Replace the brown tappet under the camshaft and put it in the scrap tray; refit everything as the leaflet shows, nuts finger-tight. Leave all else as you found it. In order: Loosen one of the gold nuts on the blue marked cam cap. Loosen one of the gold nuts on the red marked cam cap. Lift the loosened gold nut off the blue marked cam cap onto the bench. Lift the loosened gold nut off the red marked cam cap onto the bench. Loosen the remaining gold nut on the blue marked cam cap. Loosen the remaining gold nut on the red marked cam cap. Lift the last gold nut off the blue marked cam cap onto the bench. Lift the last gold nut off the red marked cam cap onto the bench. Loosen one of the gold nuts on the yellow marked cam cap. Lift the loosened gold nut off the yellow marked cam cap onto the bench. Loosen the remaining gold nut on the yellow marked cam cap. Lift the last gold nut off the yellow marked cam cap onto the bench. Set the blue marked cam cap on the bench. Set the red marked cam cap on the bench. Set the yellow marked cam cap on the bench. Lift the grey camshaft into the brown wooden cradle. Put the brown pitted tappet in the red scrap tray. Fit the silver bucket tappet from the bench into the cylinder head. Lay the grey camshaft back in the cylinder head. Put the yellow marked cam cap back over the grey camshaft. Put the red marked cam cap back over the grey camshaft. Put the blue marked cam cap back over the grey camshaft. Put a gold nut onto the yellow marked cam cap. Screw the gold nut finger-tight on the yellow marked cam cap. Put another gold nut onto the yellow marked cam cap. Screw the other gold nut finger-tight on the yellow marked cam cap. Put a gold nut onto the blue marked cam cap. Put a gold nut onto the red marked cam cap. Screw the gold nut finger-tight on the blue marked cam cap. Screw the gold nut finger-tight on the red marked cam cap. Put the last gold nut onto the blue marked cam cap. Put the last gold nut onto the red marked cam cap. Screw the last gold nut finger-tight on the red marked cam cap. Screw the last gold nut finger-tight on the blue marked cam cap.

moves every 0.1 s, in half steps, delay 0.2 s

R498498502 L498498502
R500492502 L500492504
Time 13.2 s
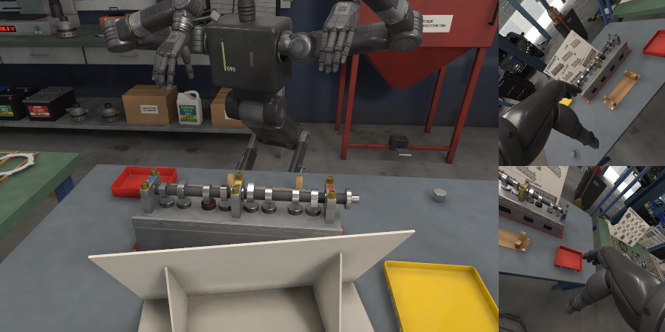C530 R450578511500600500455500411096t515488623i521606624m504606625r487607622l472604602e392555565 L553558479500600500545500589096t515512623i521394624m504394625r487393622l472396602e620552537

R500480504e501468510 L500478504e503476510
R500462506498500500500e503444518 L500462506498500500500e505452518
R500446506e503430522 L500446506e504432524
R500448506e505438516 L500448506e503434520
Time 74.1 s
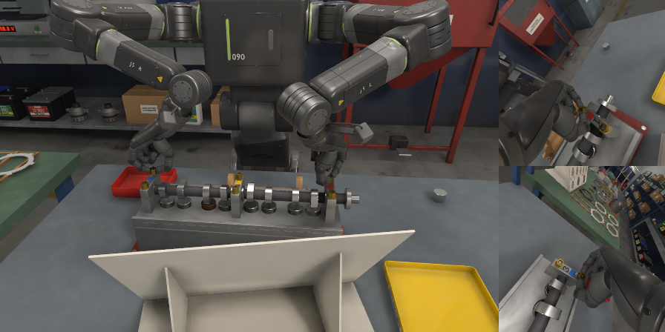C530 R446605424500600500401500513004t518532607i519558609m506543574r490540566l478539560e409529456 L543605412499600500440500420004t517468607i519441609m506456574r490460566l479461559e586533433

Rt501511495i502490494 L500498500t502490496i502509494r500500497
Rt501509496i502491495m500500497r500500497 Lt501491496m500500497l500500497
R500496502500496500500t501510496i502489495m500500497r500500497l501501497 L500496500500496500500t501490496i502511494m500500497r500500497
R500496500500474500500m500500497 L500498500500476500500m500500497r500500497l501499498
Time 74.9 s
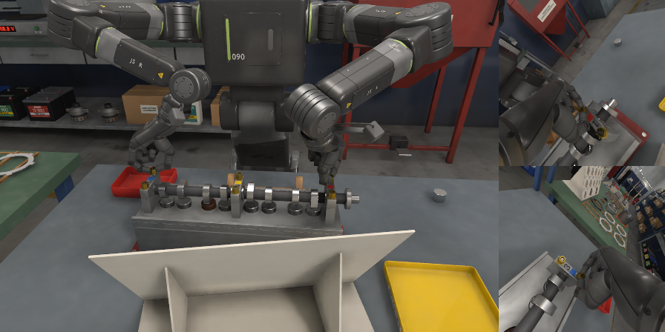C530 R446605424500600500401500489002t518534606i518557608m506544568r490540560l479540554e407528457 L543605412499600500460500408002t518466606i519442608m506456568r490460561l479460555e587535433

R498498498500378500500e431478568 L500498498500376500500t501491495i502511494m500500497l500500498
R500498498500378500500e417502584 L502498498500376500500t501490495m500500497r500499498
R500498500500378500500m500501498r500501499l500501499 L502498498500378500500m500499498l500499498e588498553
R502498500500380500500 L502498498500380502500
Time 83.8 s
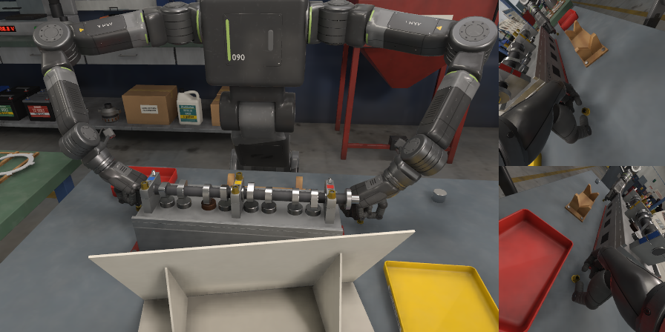C530 R426640443500600500599500485013t518527607i517566608m507544568r490542559l478540553e374548499 L569642426500600500599500487012t517473606i518434607m506457567r490458559l478459553e631547467

R511382480500556500500r500500502l500500502e486474560 L486398490500526500500m500499503r500500502l500501503
R511406478500562500500m500500502r500500502e490482546 L482404486500534500500m500499502r500500502
R513432476500566500500l500500502 L479416481500544500500
R515458474502568498500 L479436477502546500500r500500502l500500502
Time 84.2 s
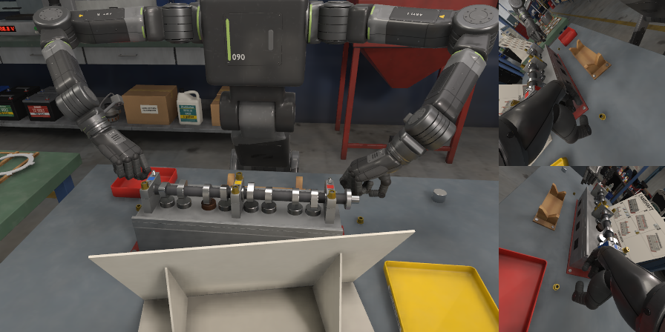C530 R428617439500600499588500453012t518527607i517566608m507543573r490541564l478539557e370540510 L567623424500600500596500473012t517472606i518434607m506457573r490459564l478461557e632541468

R515474474502568498500r500499501 L477454477502546500500r500501501
R513480474500568500500l501500501 L477466479502544500500
R513480476500570500500 L477468479500548500500e453484450
R515478476500576500500 L475464477500554500500
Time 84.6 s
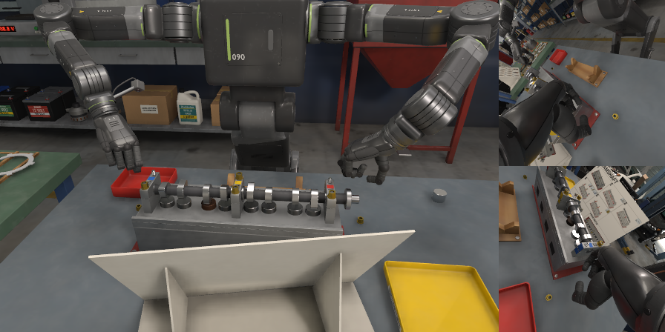C530 R430609435500600500558500419013t518527607i517566608m507544574r490540566l478540559e370537513 L563611420500600500583500444012t517472606i518434607m506456574r490460566l478461560e627538461

R516478472500578500500 L472462476500560500500
R518476467498588500500 L470466470500568500500e427484437
R519472463498600500500 L465472464500578500500e410484434
R525472462500612500500 L460478461500586498500e398488433
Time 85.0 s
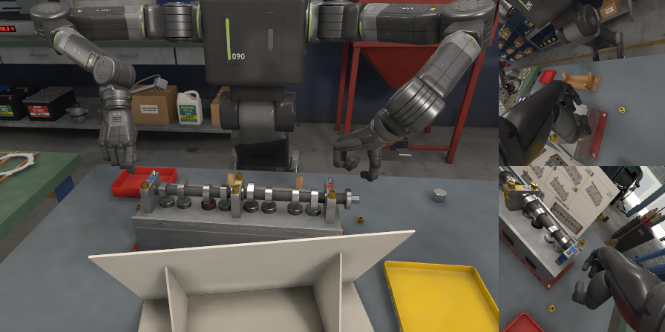C530 R433605429500600501511501401013t518527607i517566608m507544574r490540566l479539560e371536505 L558604415500600500556500417012t517472606i518434607m506456574r490460566l478461560e617535450

R525472460500616500500 L458484461500590498500e395494440
R527478460500616502500 L460488461500590498500e398494451
R527488462500616502500 L461492463500590500500e402494461
R529496464502616502500e610482388 L465496466500584500500e413494470
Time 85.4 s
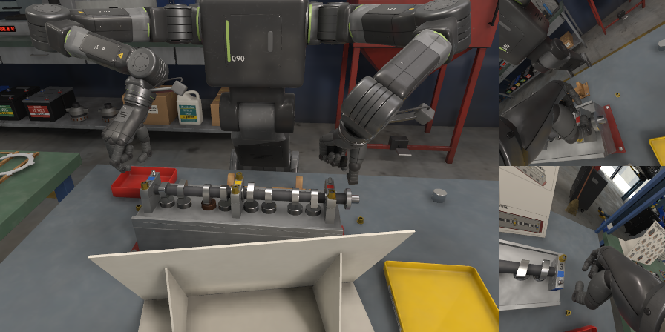C530 R437600422501600500448500414013t518527607i517566608m507544574r490540566l479539560e382534482 L551600408500600500509500400012t517472606i518434607m506456574r490460566l478461560e598533438

R529500464502612502500e618452405 L470498470498572500500
R524502468502596502500e602450432 L479506479498552498500
R519510477500574500500e576482453 L486516488498534498500
R512522486500548500500e551498471 L493524495500518500500
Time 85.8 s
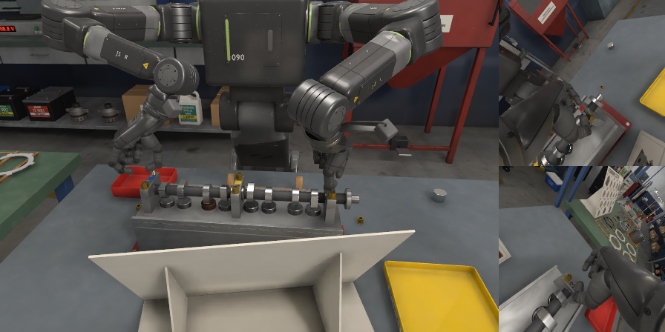C530 R443600413500600500401500483013t518527607i517566608m507544574r490540566l479539560e403530460 L543600400500600500450500414012t517472606i518434607m506456574r490460566l478461560e581531431

R503538495e532506482 L496532501
R498534500e517508490 L500528502
R498518502
R500504502 L500500502498500500500
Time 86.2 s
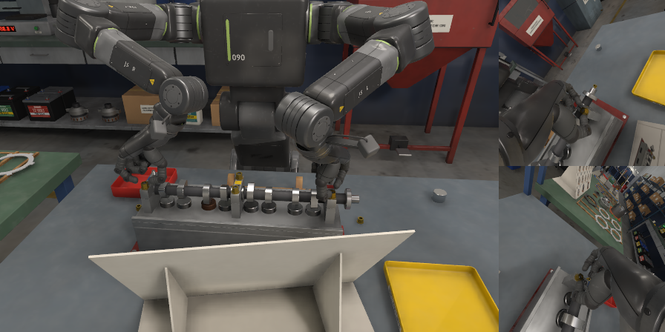C530 R445605411499600500401499512013t518527607i517566608m507544574r490540566l479539560e414528453 L542605399500600501440500420012t517472606i518434607m506456574r490460566l478461560e576534430

hold
L500498502
Rt500503500i501497500 Lt500497500i500502500
Rt500505500i501494500 Lt500495500i500505500
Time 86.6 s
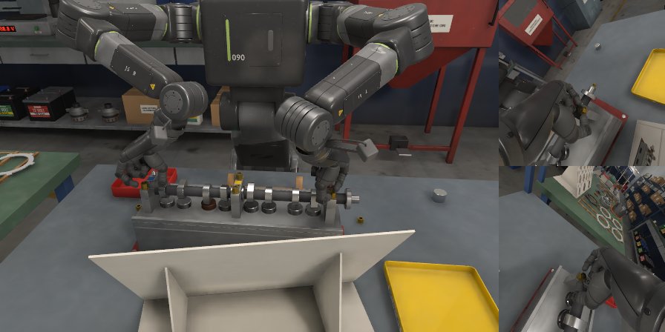C530 R445607411500600500401500512013t518527607i517566608m507544574r490540566l479539560e415528453 L542606399500600500440500420012t517472606i518434607m506456574r490460566l478461560e576535430

hold
Ri500494500 Li500505500
Rt500502500i501494500 Lt500498500i500505500
Ri501494500 Li500505500
Rt500502499i500499499 Lt500498500i500505500
